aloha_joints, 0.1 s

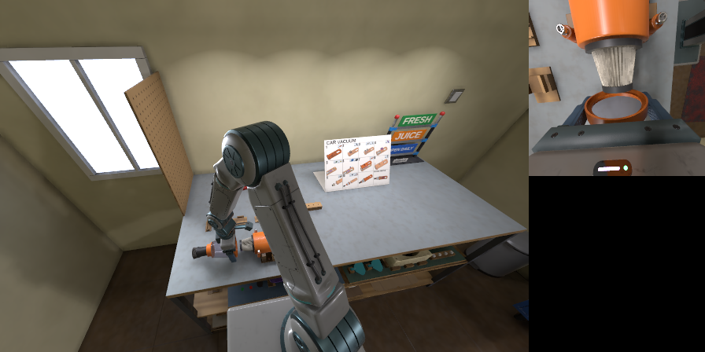R joints -25 32 9 126 -21 26 -37, 392 201 825, 0 -8 -100, -100 2 0, 89. Torso joints 507. Base. Head -10 40. Camera 7 136 1528, 75 -13 -64, -17 -99 0
[-0.441, 0.566, 0.165, 2.205, -0.361, 0.448, -0.641, 0.81, 0.507, 0.000, 0.000, 0.000, -0.171, 0.701]

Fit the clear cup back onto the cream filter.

[-0.417, 0.559, 0.164, 2.223, -0.367, 0.434, -0.658, 0.72, 0.507, 0.000, 0.000, 0.000, -0.172, 0.701]
